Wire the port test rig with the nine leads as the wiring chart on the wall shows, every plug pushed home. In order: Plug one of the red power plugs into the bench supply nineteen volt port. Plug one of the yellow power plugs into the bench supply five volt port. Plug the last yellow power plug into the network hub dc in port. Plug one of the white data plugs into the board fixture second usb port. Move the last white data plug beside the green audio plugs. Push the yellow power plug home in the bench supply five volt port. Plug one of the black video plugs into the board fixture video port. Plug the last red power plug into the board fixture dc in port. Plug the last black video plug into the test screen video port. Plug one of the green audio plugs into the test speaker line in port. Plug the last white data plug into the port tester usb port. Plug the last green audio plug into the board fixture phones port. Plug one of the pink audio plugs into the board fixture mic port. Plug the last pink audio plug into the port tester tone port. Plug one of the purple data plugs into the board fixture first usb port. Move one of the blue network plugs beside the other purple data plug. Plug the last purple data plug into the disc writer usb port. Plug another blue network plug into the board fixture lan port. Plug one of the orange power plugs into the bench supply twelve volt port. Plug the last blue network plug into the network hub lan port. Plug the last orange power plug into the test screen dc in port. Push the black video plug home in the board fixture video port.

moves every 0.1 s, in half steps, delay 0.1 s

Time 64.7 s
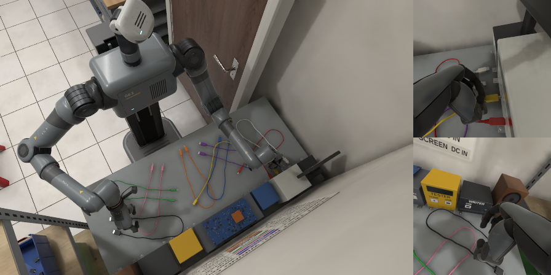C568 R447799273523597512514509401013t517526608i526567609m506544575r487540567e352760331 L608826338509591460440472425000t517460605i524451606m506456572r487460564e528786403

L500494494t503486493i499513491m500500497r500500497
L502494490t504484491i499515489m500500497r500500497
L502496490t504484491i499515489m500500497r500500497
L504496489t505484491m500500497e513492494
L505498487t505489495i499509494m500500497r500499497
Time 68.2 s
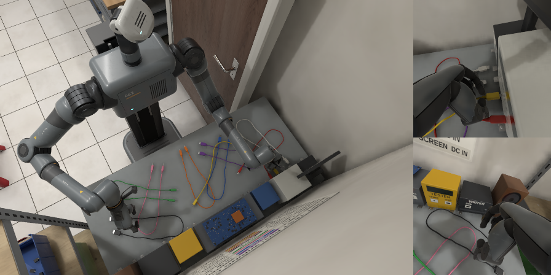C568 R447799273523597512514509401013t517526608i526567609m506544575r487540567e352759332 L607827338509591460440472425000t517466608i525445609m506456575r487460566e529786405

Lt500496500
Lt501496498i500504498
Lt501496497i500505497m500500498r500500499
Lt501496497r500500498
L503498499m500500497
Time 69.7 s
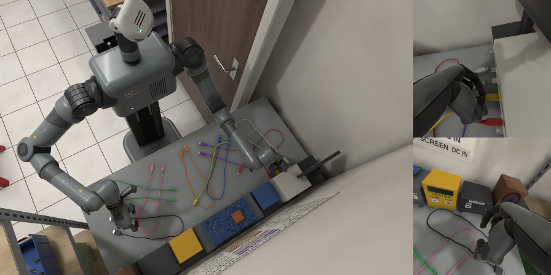C568 R447798274523597512514508401013t517526608i526567609m506544575r487540567e352759331 L609826337508592461441473424000t516463607i524448608m506456570r487459562e531784402

L500498494
L500498496498502499500t502490495i499511494m500500499r500500499
L500498496t503489494i499512493
R503502499 L500498496
Lt503488493i499513491m500500499r500500499
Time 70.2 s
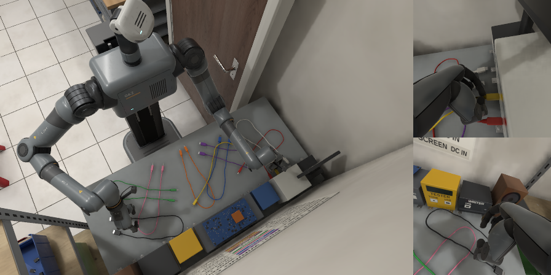C568 R447799273523597512514509401013t517526608i526567609m506544575r487540567e352759332 L608826337508591460440472425000t516463608i524448609m506456568r487459561e530785403

R503500499 L501498496
Lt502492495i499508494m500500501r500500501
L501498496500500500500t501501498i500497498m500500504r500501504
Lt501508500i501488500m500500506r500500506
Lt501510501i501487500m500500506r500501505
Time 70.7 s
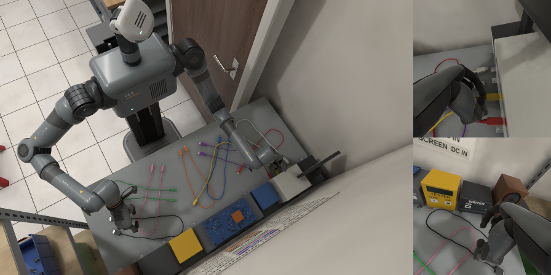C568 R447799273523597512514509401013t517526608i526567609m506544575r487540567e353759331 L608826337508591460440472425000t516463607i524448608m506456569r487459561e530785403

Li501488501
Lt500504500i500496500
Lt500501500
hold
L497488503
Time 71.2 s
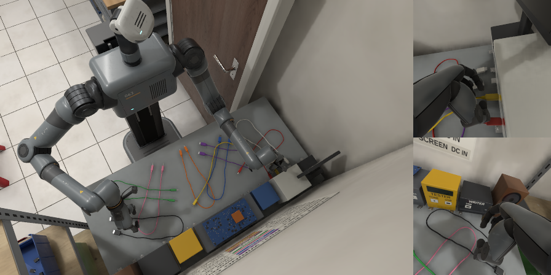C568 R448799273523597512514509401013t517526608i526567609m506544575r487540567e353759331 L609826336508591460440472425010t517472608i526435608m506456575r487460566e530785403

R498500499 L496472505500502500500
L491460507503512499500
L484456507503524497500
L470460499503530497500
L453468488505532498500
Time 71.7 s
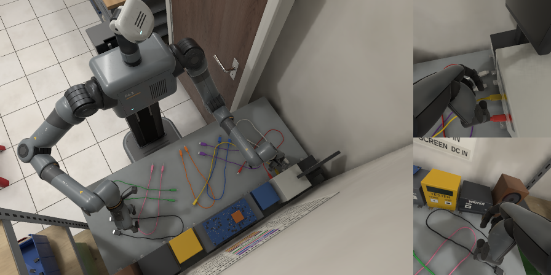C568 R447799273523597512514509401013t517526608i526567609m506544575r487540567e353759331 L607818338506592460433474430010t517472608i526435608m506456575r487460566e530786406

L438478478505532498500e486514520
L427488472503532497500e482514519
L419492466503530497500e475514514
L411494464503530497500e473512509
L407494462503532497500e482510512
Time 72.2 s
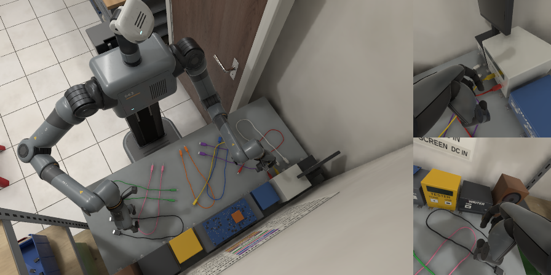C568 R447799273523597512514509401013t517526608i526567609m506544575r487540567e353759331 L589812332497593463415478452010t517472608i526435608m506456575r487460566e525790411

L408494460501532496500e498504516
L407498462501530496500e499502515
L406502461503530499500e490504505
L406508461503532499500
L406514461501532496500
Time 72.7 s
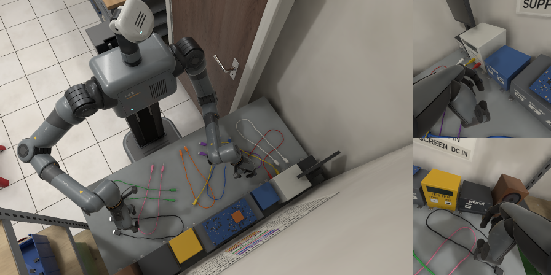C568 R447799273523597512514509401013t517526608i526567609m506544575r487540567e353759331 L563811321490594467404483479010t517472608i526435608m506456575r487460566e522791414

L407518462500532496500e493502502
L407520462500532496500e511496500
L411520464501530496500e511496494
L415520465501530496500e498498489
L420518467499532497500e494500489
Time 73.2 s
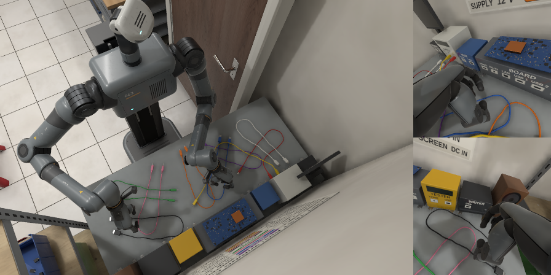C568 R447799273523597512514509401013t517526608i526567609m506544575r487540567e353759331 L537816311485595472401487508010t517472608i526435608m506456575r487460566e521792413

L428516470499532497500e495500490
L441512475500530496500e501498492
L452510479500530496500
L472506489499520497500
hold
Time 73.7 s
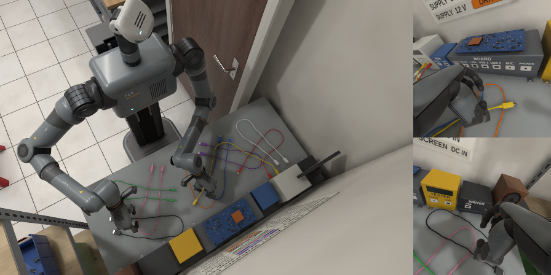C568 R447799273523597512514509401013t517526608i526567609m506544575r487540567e352759331 L518820303482596477408491537010t517472608i526435608m506456575r487460566e520791410

hold
hold
L489514489503496499500e505494481
L477530476506492496500e509486461
L476534474508492495500e509482454
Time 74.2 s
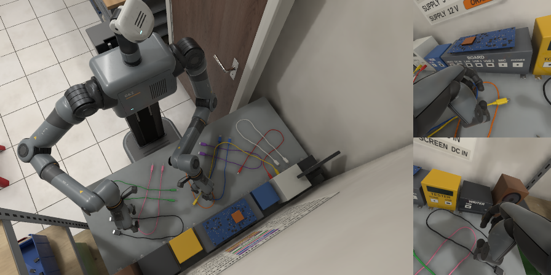C568 R447799273523597512514509401013t517526608i526567609m506544575r487540567e353759331 L515822301483596478408492538010t517472608i526435608m506456575r487460566e521791409

L480532479508492495500e508482458
L486530486508492495500e508484462
L490528492506492496500e509484467
L497524497506490496500e499488474
L501520498508492497500
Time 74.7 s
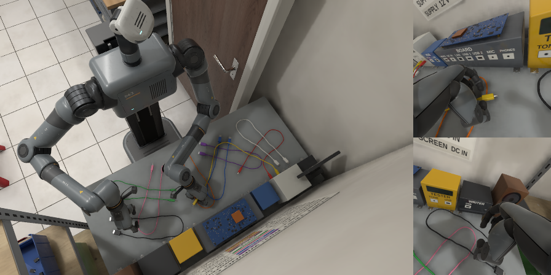C568 R447799273523597512514509401013t517526608i526567609m506544575r487540567e352760331 L511831297489598485405494530010t517472608i526435608m506456575r487460566e523786398

L499510497505496498500
hold
hold
hold
hold
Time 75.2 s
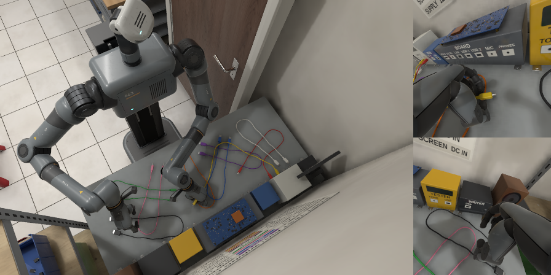C568 R447799273523597512514509401013t517526608i526567609m506544575r487540567e352759331 L511833297491599487404495527010t517472608i526435608m506456575r487460566e522785395

Lt500497500i500502501
Lt500495500i500504501
Li500505500
Li500505500
Li500505500
Lt500499500i500505500
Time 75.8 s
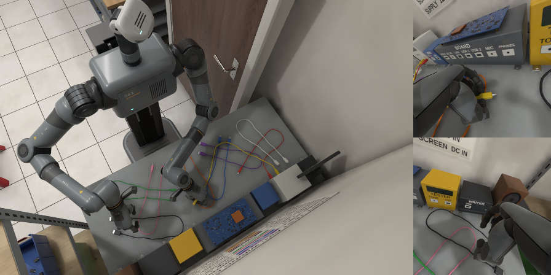C568 R447799273523597512514509401013t517526608i526567609m506544575r487540567e352759331 L511833297491599487404495527003t517468608i525440609m506456575r487460566e522785395

Lt500498500i500505500
Lt501497498i500505497m500500499
Lt502485492i499514490m500500497r500500498
Lt504476485i498521482r500500497
Lt505474483i498523480m500500497
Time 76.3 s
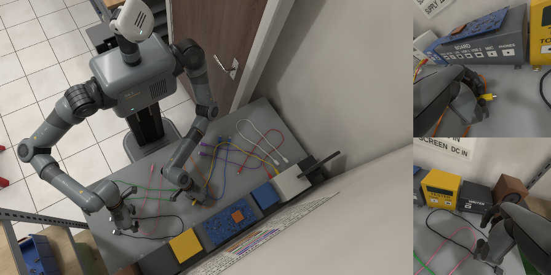C568 R447799273523597512514509401013t517526608i526567609m506544575r487540567e352759331 L511833297491599487404495527000t517467607i525444609m506456574r487460566e522785395

Lt505473483i498525479m500500497r500500497
Lm500500497r500500497
Lm500500497
Li498526478m500500497r500500497
hold
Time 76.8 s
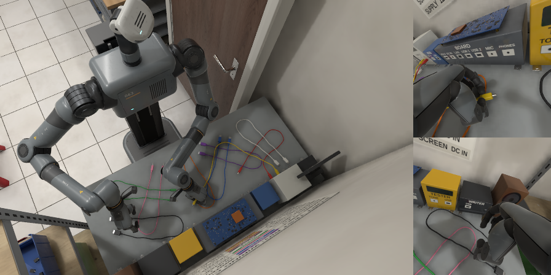C568 R447799273523597512514509401013t517526608i526567609m506544575r487540567e352759331 L511833297491599487404495527000t517466608i525444610m506456569r487460561e522785395

Lm500500497r500499497e528484489
Le554466478
Lt506473482m500500497e559456474
Lm500499498r500499499e556450470
Le552444466
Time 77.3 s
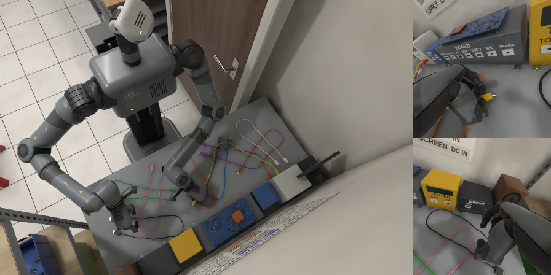C568 R447799273523597512514509401013t517526608i526567609m506544575r487540567e352759331 L511833297492599487404495527000t517466608i525444610m506456565r487459558e531779391

L500500500e546440464
Le540438464
Le533434464
L505492504e528442472
L509476510e526462493
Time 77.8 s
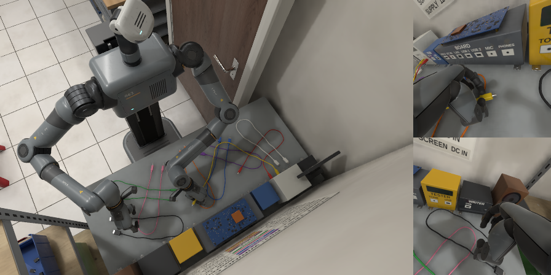C568 R447799273523597512514509401013t517526608i526567609m506544575r487540567e352759331 L511833297492599487404495527000t517466608i525444610m506455564r487458557e542763382

L511458517499496502500e525478507
L515444521499488502500e525482514
L520438527499484502500e527482515
L525432531500482500500e533470515
R500500500 L533424536498482499500e536468523
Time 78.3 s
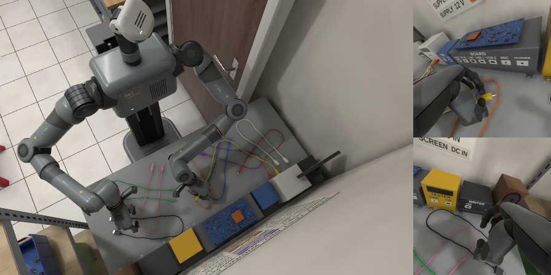C568 R447799273523597512514509401013t517526608i526567609m506544575r487540567e353759331 L515822302492599486402495520000t517466608i525444610m506455564r487458557e550755383

L542422540498482499500e540470535
L551420545500480500500e539472539
L554420549499480502500e537470542
L556422549500482500500
L559424548500482500500
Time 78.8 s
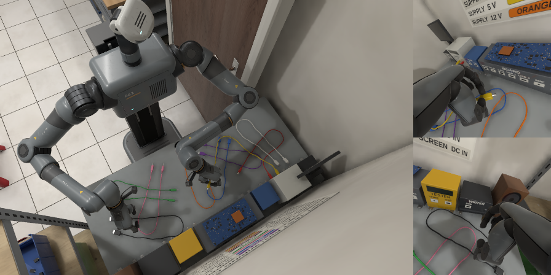C568 R447799273523597512514509401013t517526608i526567609m506544575r487540567e352760331 L527800313494598482400494502000t517466608i525444610m506455564r487458557e561747393

L562430550500480500500e528482556
L569440555500480500500
L578454558498480499500
L585470558498482499500
L587480559500482500500e518466580
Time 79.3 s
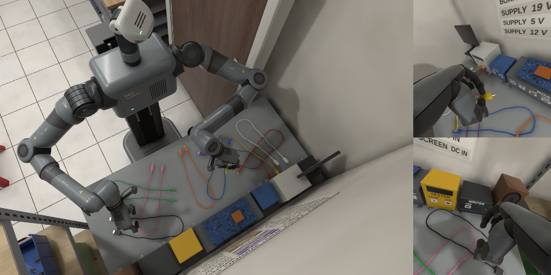C568 R447799273523597512514509401013t517526608i526567609m506544575r487540567e352759331 L545783327497598480401494484000t517466608i525444610m506455564r487458557e569740410

L588486560500480500500e513460578
L587492559499480497500e508460580
L501496503500500500500
hold
hold
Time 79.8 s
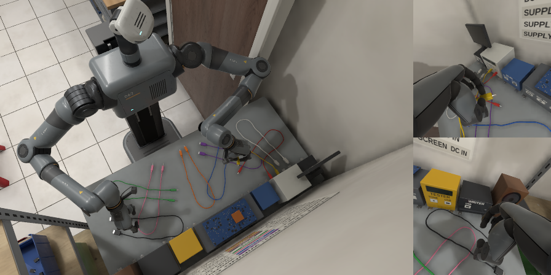C568 R447799273523597512514509401013t517526608i526567609m506544575r487540567e352759331 L555780334498598480403494478000t517466608i525444610m506455564r487458557e571736420

hold
hold
L498514495497496497500
L498530484495494496500
L498542478497494497500
